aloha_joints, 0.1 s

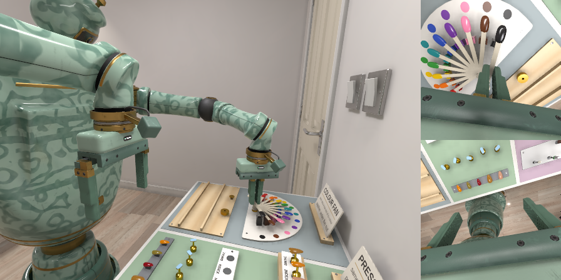R joints 123 40 -103 126 136 -98 113, 385 -141 180, 0 0 -100, 0 -100 0, 110. L joints 94 27 -91 74 118 -102 19, 587 162 57, -1 -1 -100, -87 -49 1, 7. Torso joints 274. Base. Camera 653 -420 366, -32 92 -23, 94 34 2
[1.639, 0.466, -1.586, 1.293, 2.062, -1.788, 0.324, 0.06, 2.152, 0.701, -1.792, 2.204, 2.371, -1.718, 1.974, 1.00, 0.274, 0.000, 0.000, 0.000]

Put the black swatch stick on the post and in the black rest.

[1.618, 0.441, -1.559, 1.244, 2.038, -1.799, 0.161, 0.06, 2.152, 0.702, -1.792, 2.204, 2.371, -1.718, 1.974, 1.00, 0.274, 0.000, 0.000, 0.000]
